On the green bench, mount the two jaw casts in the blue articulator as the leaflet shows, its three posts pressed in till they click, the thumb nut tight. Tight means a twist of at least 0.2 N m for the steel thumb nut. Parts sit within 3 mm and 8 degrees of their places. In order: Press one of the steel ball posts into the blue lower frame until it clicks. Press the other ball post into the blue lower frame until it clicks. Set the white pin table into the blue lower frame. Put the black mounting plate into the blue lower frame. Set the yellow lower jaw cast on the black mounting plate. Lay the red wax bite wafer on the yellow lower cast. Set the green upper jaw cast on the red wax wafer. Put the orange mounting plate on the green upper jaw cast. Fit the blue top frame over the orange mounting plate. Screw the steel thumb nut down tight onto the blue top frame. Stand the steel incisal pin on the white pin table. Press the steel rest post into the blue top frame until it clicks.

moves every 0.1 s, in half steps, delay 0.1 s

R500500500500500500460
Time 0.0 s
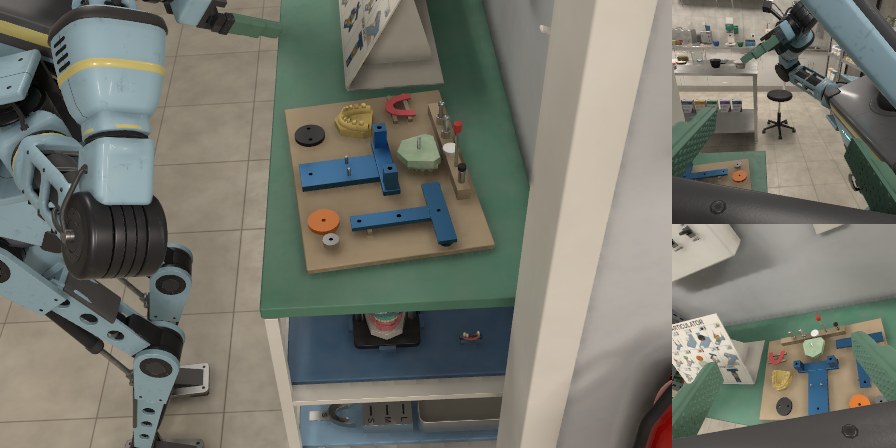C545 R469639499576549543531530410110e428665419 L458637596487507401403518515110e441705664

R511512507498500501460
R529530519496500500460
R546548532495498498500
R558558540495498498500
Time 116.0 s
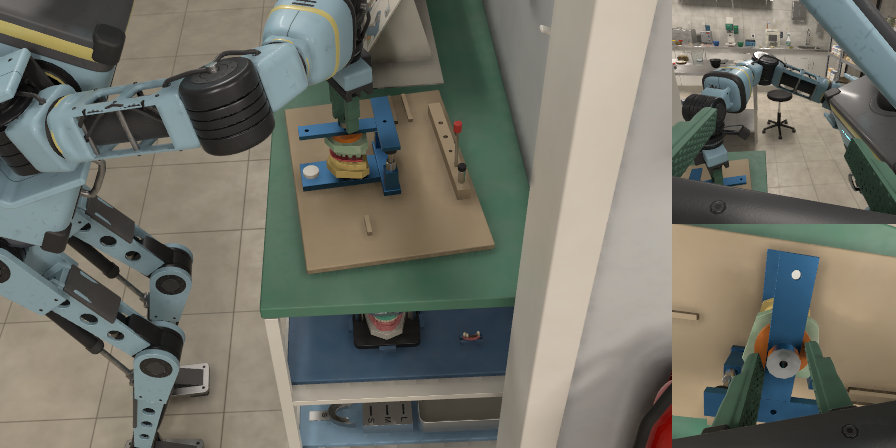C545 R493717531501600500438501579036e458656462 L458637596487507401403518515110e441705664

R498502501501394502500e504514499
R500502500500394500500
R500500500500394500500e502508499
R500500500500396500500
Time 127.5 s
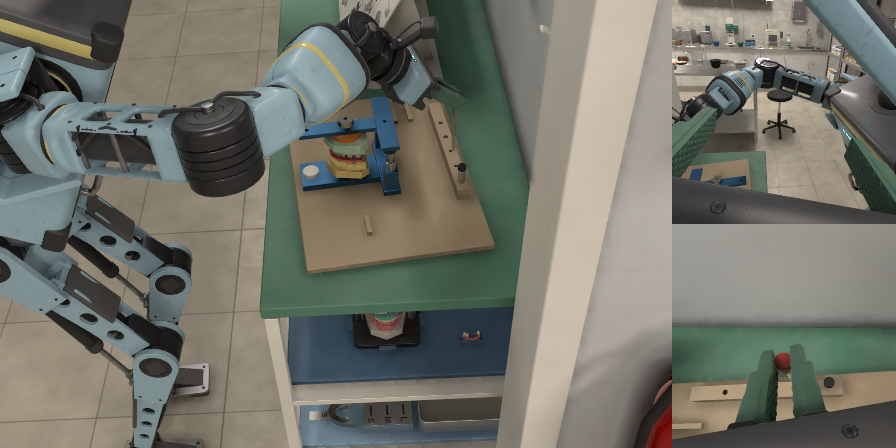C545 R534698527575564517522500402012e454660450 L458638596487507401403518514110e441705664

R433434504498508501500
R420446504500510500500
R412458505500510500500
R410468506501510502500e481462494
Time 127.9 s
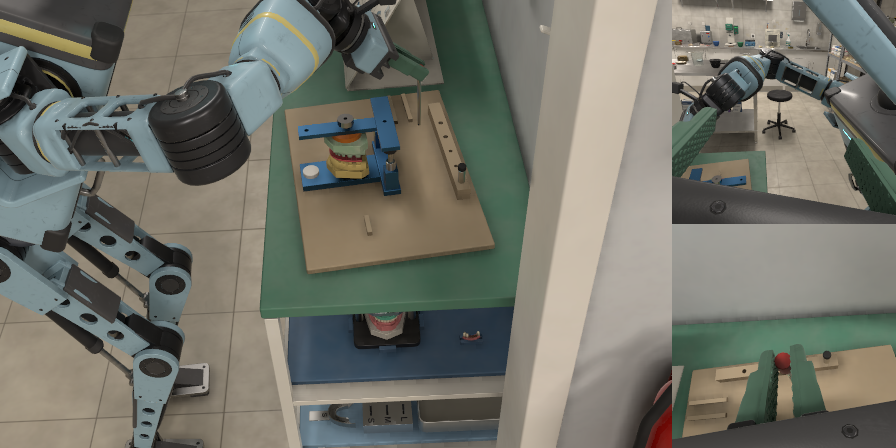C545 R519688527576564513517500401012e450652447 L458637596487507401403518515110e441705664

R407476507499512503500
R404484506498512501500
R402488507500510500500
R404498506501510502500
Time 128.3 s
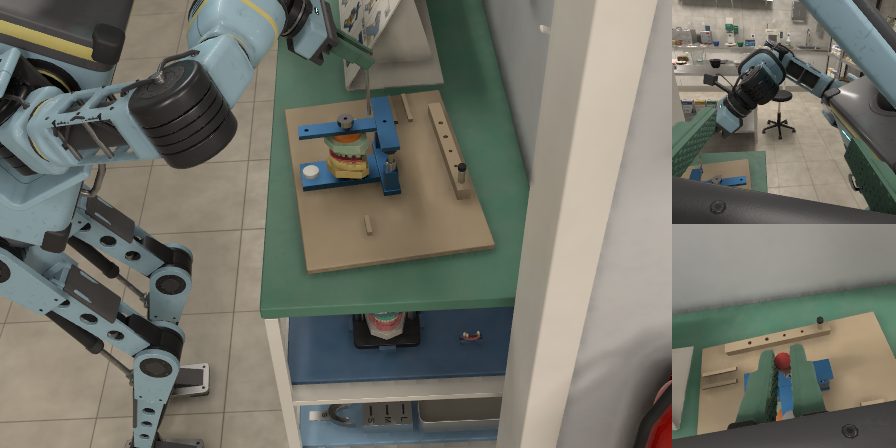C545 R498684529577564507509500400012e447645447 L458637597487507401403518515110e441705664

R406508505501512502500e496470525
R410518506498512501500
R434528505498508501500
R459532505
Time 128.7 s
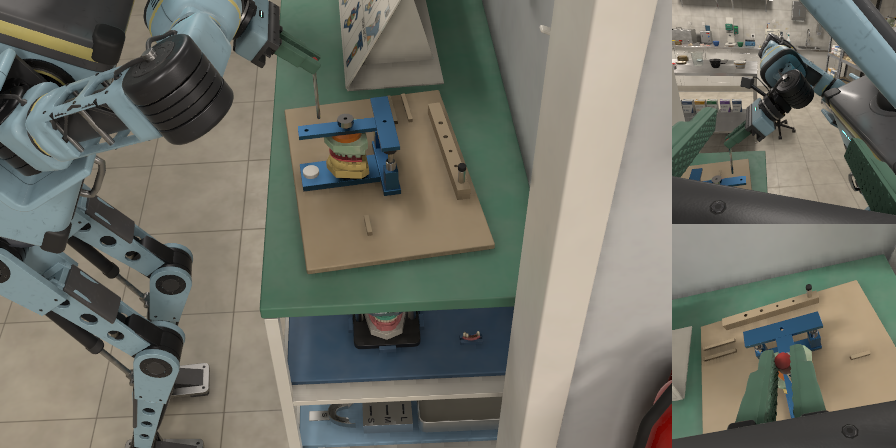C545 R480688530577564501501500400012e448640453 L458637597487507401403518515110e441705664

R481524501501502502500
hold
hold
hold
hold
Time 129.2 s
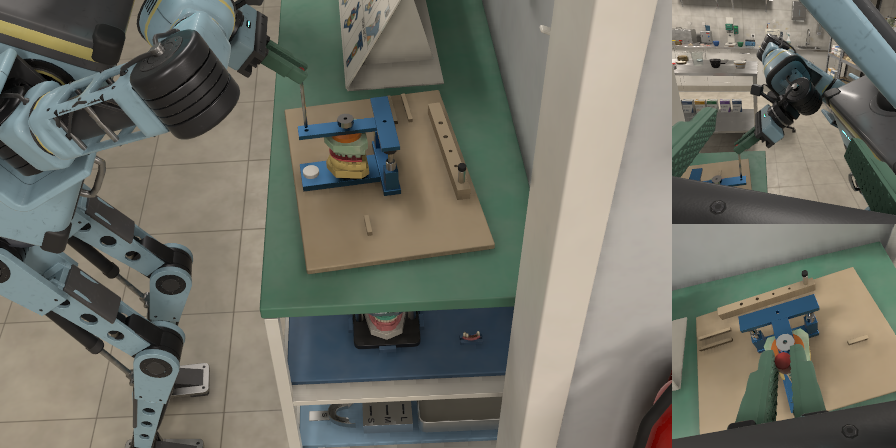C545 R477691530577564500501500400012e449641454 L458637596487507401403518515110e441705664

R500504500
R500508500
R500510500499500498500
R500510500
R500508500
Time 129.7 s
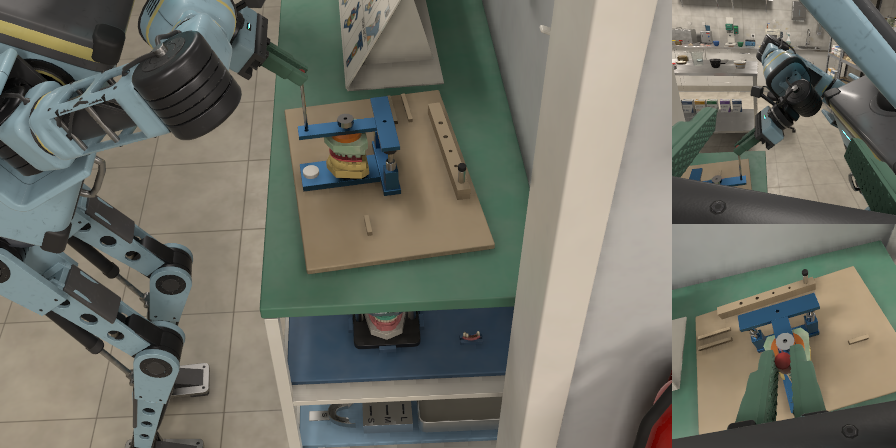C545 R478693530577564500501500400012e449642455 L458637596487507401403518514110e441705664

R500508500
hold
hold
hold
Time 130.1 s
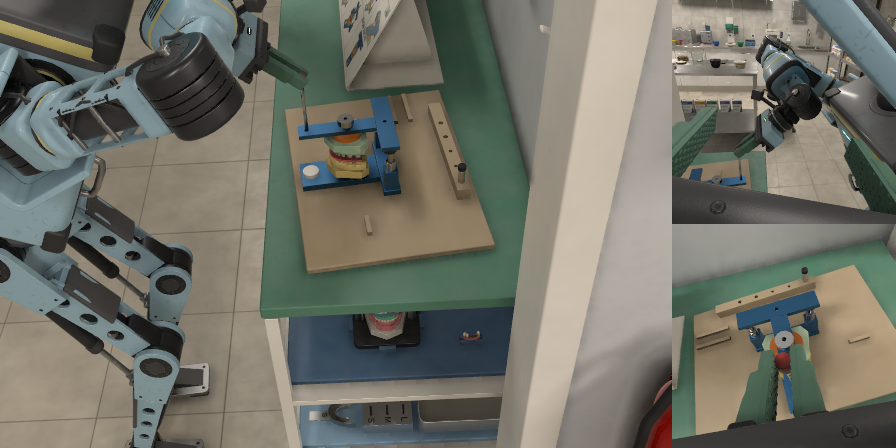C545 R478694530577564500501500400012e450642455 L458637596487507401403518514110e441705664

R500518500
R500538500
R501546502498500501500
R501546502
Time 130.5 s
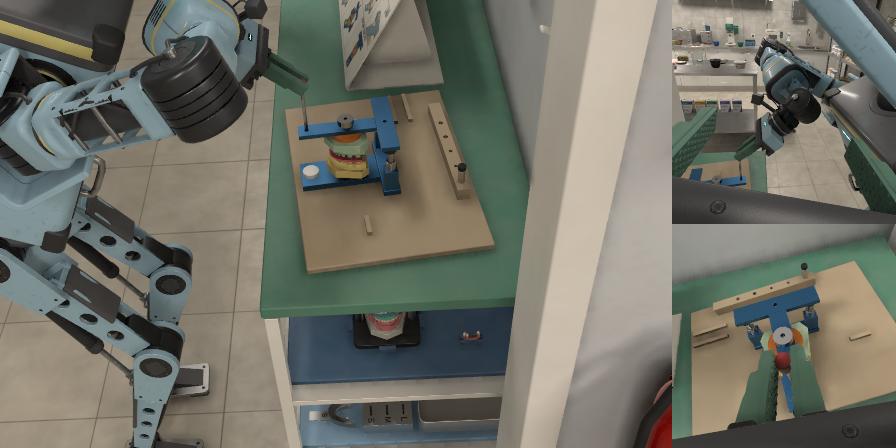C545 R478700530577564500500499400012e452646456 L458637596487507401403518514110e441705664

R500544500
R499544498e511518513
R499546498498500501500
R500542500
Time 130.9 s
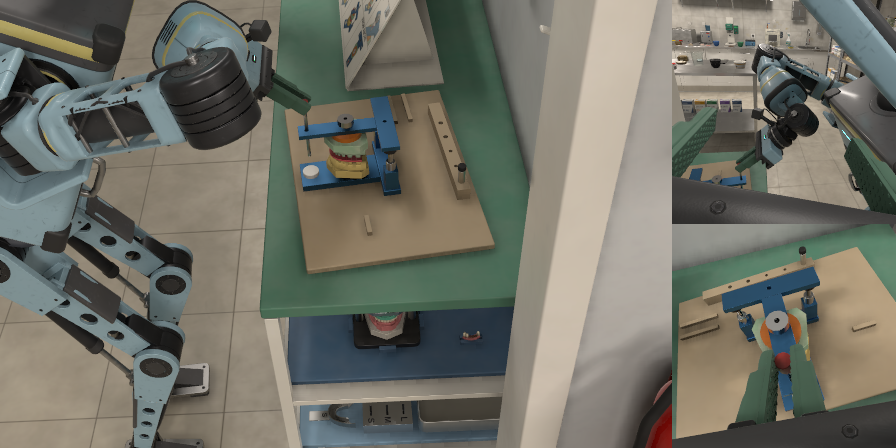C545 R478709530577564500500499400012e455650459 L458637596487507401403518515110e441705664

R500528500
R500514500
hold
hold
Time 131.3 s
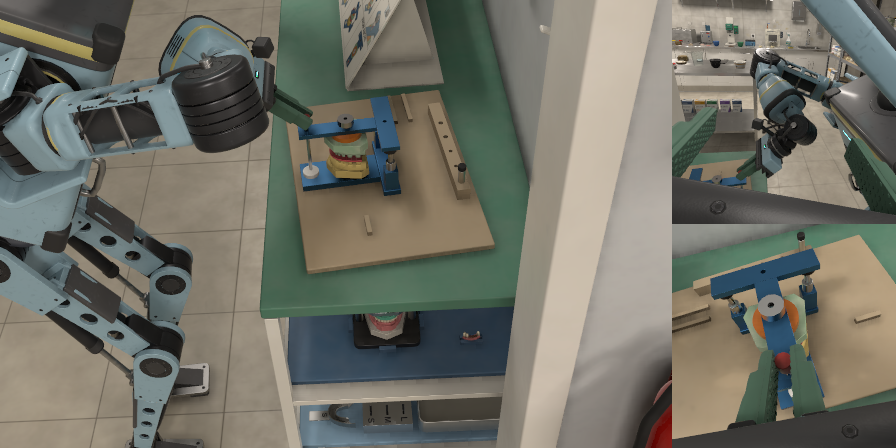C545 R478714530577564499500498400012e457653460 L458637596487507401403518514110e441705664

hold
R500502500500500500510
hold
hold
hold
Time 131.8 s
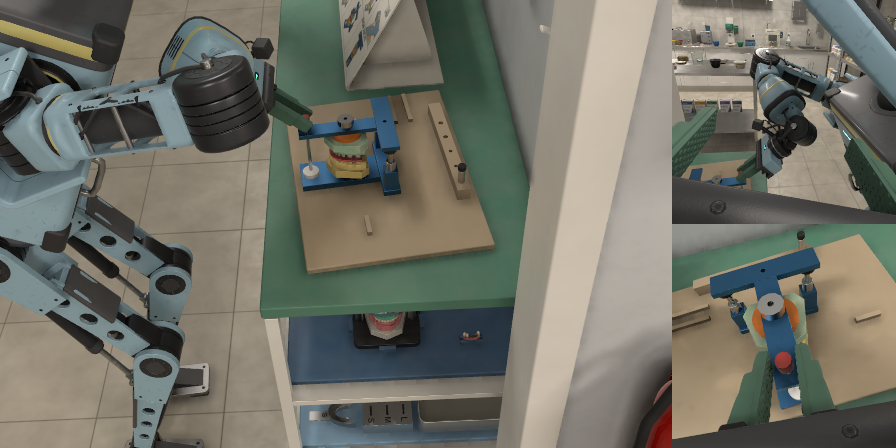C545 R478714530577564499500498400022e457653460 L458637596487507401403518515110e441705664

hold
hold
R500488500
R500472500
R502448499
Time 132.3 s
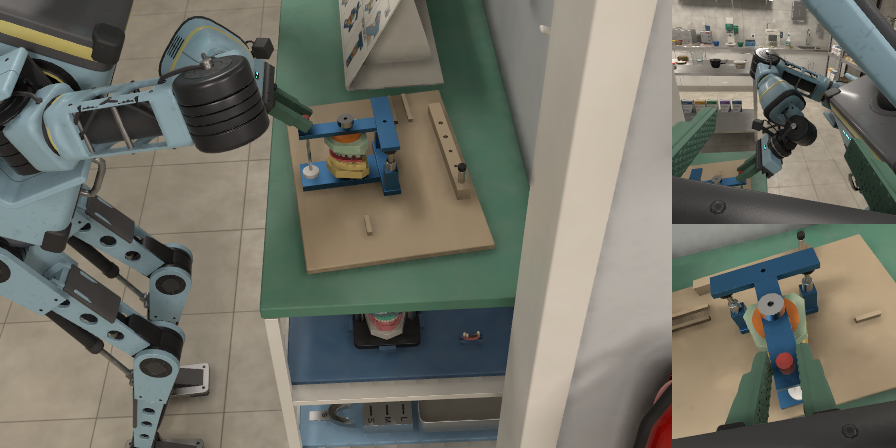C545 R478712530577564499500498400022e456651459 L458637596487507401403518515110e441705664

R510434498
R538444494499494503500
R570466487500490506508
R587494482500488506500
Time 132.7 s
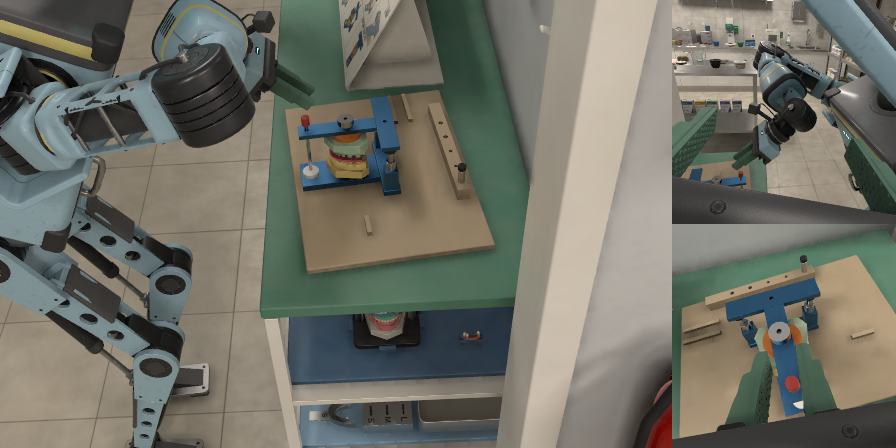C545 R486700529575566502504498400025e451647452 L458637597487507401403518514110e441705664

R591516481500488506500
R591528481498486507500e495532470
R591530481500486506500e496526478
R591532481500488506500
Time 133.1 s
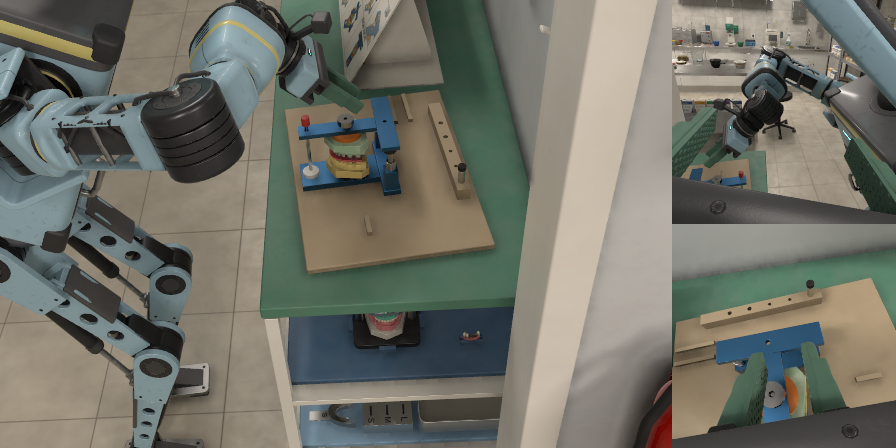C545 R503704525572569507513498401030e449654445 L458637596487507401403518514110e441705664

R589534482500488506500
R589538482500486506500
R587540482500486506500
R587542482500488506500
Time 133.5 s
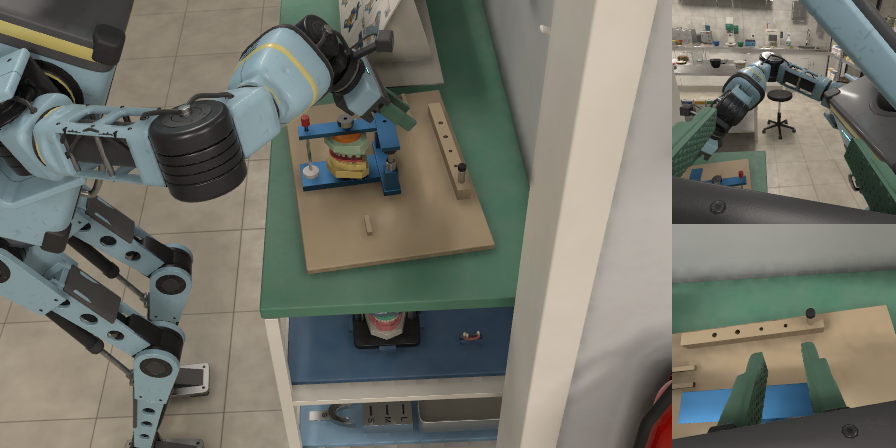C545 R525712520566574515523499403030e451660445 L458637596487507401403518514110e441705664

R584548484500488506500
R570560487500490504500
R554570491499492503500e520538525
R528568496501494502500e513528517
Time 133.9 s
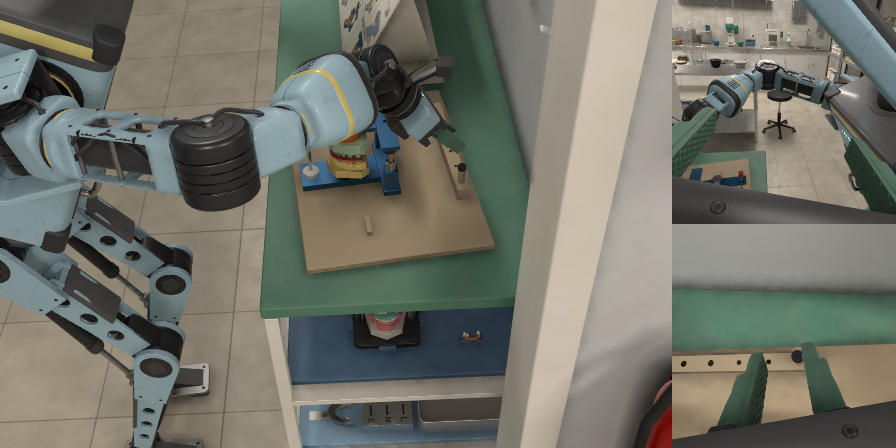C545 R539722518562576519530500404030e456668449 L458637596487507401403518514110e441705664

R509556501e508524510
R499532503500500500500e503516503
hold
hold
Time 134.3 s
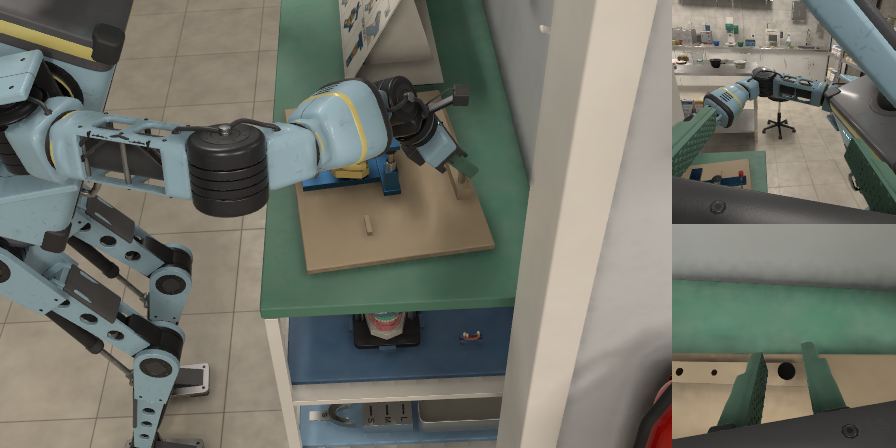C545 R542731517561577520531500405030e457671451 L458638596487507401403518514110e441705664

hold
R500506500
R500512500
R500514500
